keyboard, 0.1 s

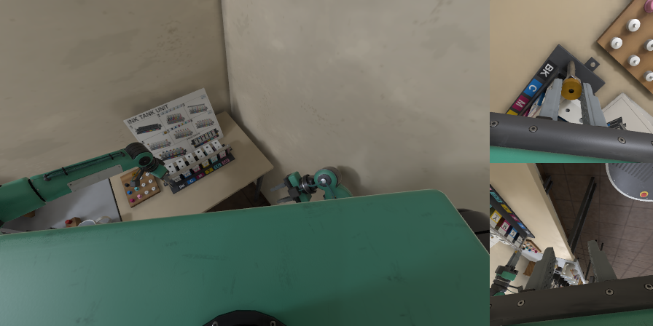R 132 644 212, -67 74 -3, 49 41 -77, 44. L -386 713 319, 0 100 0, -90 0 44, 25. Base. Head -6 61. Camera 829, 0 87 49, 100 0 0

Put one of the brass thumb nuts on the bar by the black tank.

L> d1 z15
